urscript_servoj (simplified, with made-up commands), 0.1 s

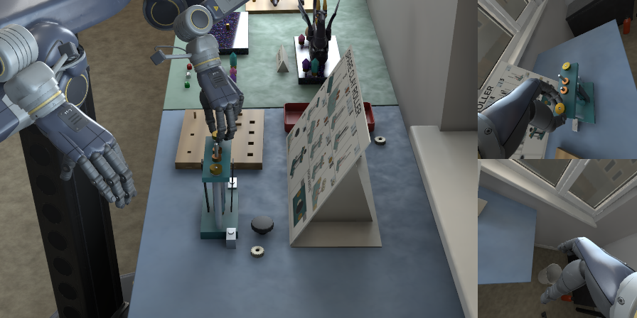R joints 93 93 -41 91 95 -102 1, 361 -471 386, 0 0 -100, 100 0 0, 96, tips 15 -12 123, 21 106 124, 4 106 125, -13 107 122, -28 104 102. L joints 28 105 -88 136 65 -73 84, 308 17 183, 0 0 -100, -85 53 1, 23, tips 17 -28 124, 23 -65 125, 6 -66 125, -10 -42 56, -22 -41 51. Torso joints 547. Base. Camera 1014 -1256 1100, -38 73 -56, 90 44 -3
right: servoj([1.6295, 1.6256, -0.7085, 1.5817, 1.6546, -1.7850, 0.0153])
right: rq_move(0)
right: set_thumb([0.015, -0.012, 0.123])
right: set_index([0.021, 0.106, 0.124])
right: set_middle([0.004, 0.106, 0.125])
right: set_ring([-0.013, 0.107, 0.122])
right: set_little([-0.028, 0.104, 0.102])
left: servoj([0.4968, 1.8410, -1.5390, 2.3819, 1.1327, -1.2780, 1.4664])
left: rq_move(195)
left: set_thumb([0.017, -0.028, 0.124])
left: set_index([0.023, -0.065, 0.125])
left: set_middle([0.006, -0.066, 0.125])
left: set_ring([-0.010, -0.042, 0.056])
left: set_little([-0.022, -0.041, 0.051])
set_torso([0.547])
set_base([0.000, 0.000, 0.0000])

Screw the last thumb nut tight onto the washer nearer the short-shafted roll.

right: servoj([1.6279, 1.6296, -0.7067, 1.5765, 1.6563, -1.7870, 0.0146])
left: servoj([0.2285, 1.8876, -1.5737, 2.3173, 1.2117, -1.6062, 1.9860])
left: rq_move(199)
left: set_thumb([0.017, -0.029, 0.123])
left: set_index([0.023, -0.065, 0.124])
left: set_ring([-0.011, -0.042, 0.057])
left: set_little([-0.021, -0.041, 0.052])
set_torso([0.545])
set_base([0.000, 0.000, 0.0002])
